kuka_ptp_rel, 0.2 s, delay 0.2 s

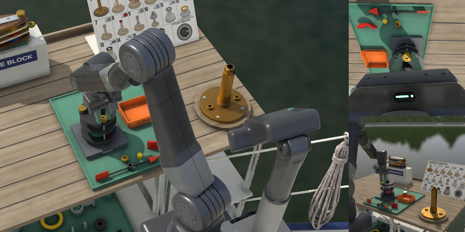R joints -19 37 92 0 51 -167, 526 88 165, 0 0 -100, -10 100 0, 23. Torso joints 522. Base. Camera -601 515 1580, 56 -34 -76, -46 -89 6

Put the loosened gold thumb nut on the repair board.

PTP_REL {A1 0.17, A2 -0.01, A3 -0.08, A4 0.33, A5 0.07, A6 2.86}
GRIP(38.4)
